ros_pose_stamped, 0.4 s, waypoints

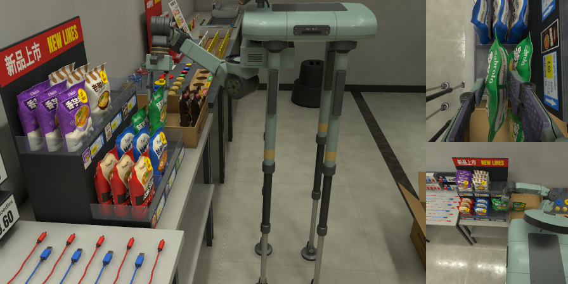R 508 269 1055, 4 33 -94, 100 -1 4, 39. Base. Camera 122 1597 1568, 13 -88 -46, -99 -13 -3
pose: {position: {x: 0.5077, y: 0.2686, z: 1.0546}, orientation: {x: -0.698, y: -0.696, z: -0.134, w: 0.104}}
gripper: {position: 0.0391}
base: {forward: 0.0000, left: 0.0000, turn_left: 0.000}

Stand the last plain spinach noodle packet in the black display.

pose: {position: {x: 0.5035, y: 0.3025, z: 1.0499}, orientation: {x: -0.694, y: -0.698, z: -0.140, w: 0.104}}
gripper: {position: 0.0360}
base: {forward: -0.0001, left: 0.0000, turn_left: 0.000}
